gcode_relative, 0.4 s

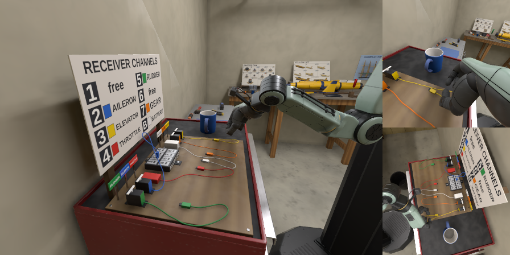R 510 -298 46, 38 -25 -89, -55 -83 0, 3, tips 22 40 129, 24 73 131, 8 53 90, -14 49 80. Camera 888 269 345, -33 -86 -38, -93 37 -2

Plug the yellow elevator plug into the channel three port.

G91 G1 X1.7 Y-5.8 Z-17.5 A-0.3 B0.1 C-0.5 S3.2
